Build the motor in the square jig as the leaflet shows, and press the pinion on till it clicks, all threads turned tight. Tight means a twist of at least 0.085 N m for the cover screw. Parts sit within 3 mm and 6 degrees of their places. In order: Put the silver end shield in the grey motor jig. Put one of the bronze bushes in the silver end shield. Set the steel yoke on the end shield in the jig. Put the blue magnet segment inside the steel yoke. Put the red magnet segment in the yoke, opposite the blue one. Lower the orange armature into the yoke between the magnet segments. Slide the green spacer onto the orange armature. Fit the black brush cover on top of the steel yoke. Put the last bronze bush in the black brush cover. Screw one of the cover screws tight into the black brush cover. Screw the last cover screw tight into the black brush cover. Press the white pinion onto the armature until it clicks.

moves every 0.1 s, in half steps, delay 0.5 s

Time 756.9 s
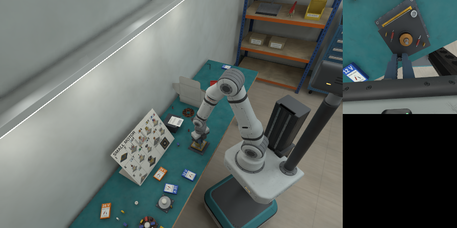C547 R518790448501600500589499545009e550647428

R498498500500616500500
R498498498500616500500
R498498498500616500500
R498498500500616500500
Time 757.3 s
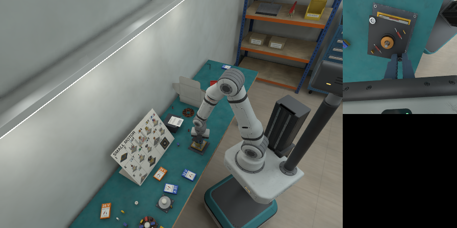C547 R518790448500600500594500465009e550647428

R498498500500608500500
R498498500500570500500
hold
hold
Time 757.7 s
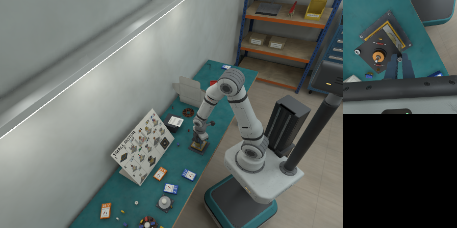C547 R518790448500600500538500407009e550647428

R498498500500500500500
hold
hold
R498498498500498500510
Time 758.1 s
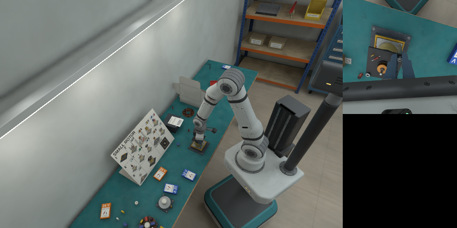C547 R518790448500600499477499403009e550647428

R498498498500498500506
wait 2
R502500502500492500500
R502500500500454500500
R500500500500412500500
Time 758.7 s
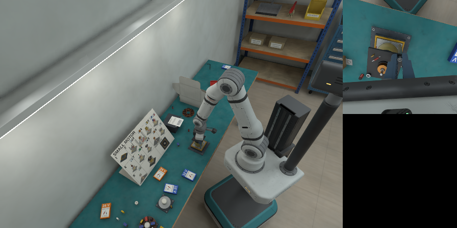C547 R518790448500600499476499403011e550647428

R500500500500390500500
R500500500500386500500
R500500500500384500500
R500500500498384500500
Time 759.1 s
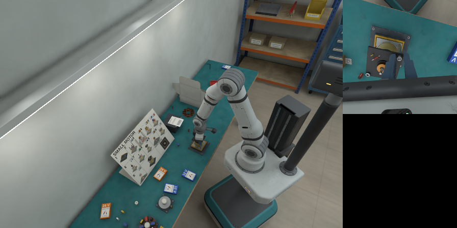C547 R518790448500600499478499402015e550647428

R500500500498384500500
R500500500498384500500
R500500500500384500500
R500500500500384500500
